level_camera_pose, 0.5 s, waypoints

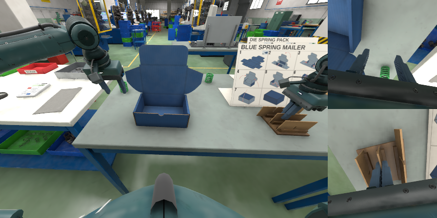R 494 309 323, -1 100 0, 6 0 100, 2. L -198 233 394, 4 96 28, -100 3 1, 58. Base. Head 0 40. Camera 362, 0 65 76, 100 0 0
R623577331499600500506500600002 L450558349504596528400503501058 B500500500 E500500

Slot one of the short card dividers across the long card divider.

R625563333499600501525499597000 L451558349
